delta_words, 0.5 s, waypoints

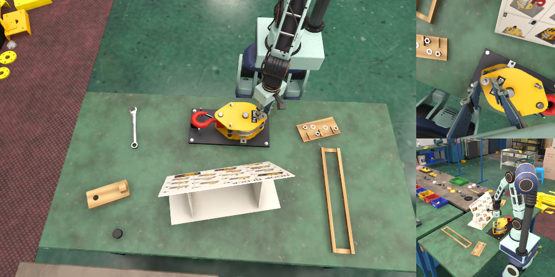R 198 966 585, 0 100 1, -80 1 -60, 30. Base. Camera 1096, -2 90 44, 100 2 0

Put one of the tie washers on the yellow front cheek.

R up 13 near 1 open 1 B500500500
